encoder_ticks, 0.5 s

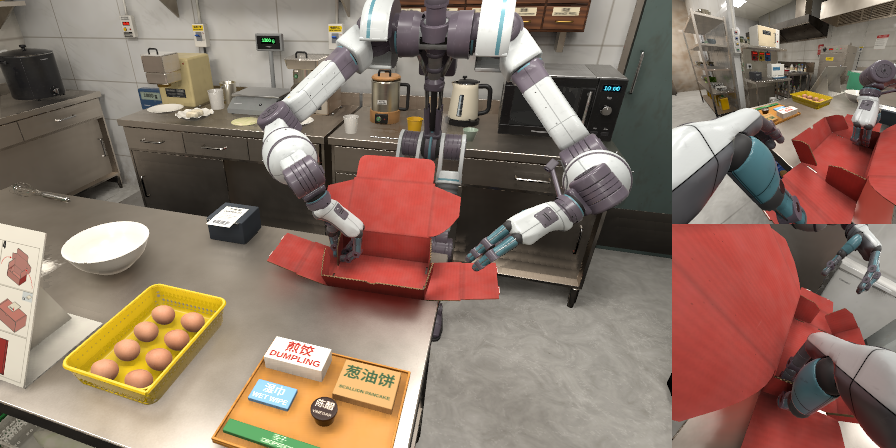R joints 72 32 -59 79 83 -80 -50, 712 -117 827, -14 -17 -98, 2 98 -17, 0, tips 17 46 153, 30 62 153, 6 67 153. L joints 50 38 -18 85 86 -67 -9, 763 254 933, -14 -57 -81, -89 43 -15, 109, tips 21 7 153, 30 -122 154, 6 -122 155. Torso joints 505. Base. Camera 1638 207 1464, -82 -30 -49, -33 94 -2
2862,2413,1379,2945,2992,1142,1476,0,17,46,153,30,62,153,6,67,153,2612,2484,1847,3010,3024,1288,1940,109,21,7,153,30,-122,154,6,-122,155,505,0,0,2048

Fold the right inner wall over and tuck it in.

2858,2410,1376,2936,2991,1144,1470,1,23,67,146,30,55,150,6,62,151,2513,2503,1911,3029,3014,1405,2106,109,21,7,154,30,-122,154,6,-123,154,504,0,0,2048
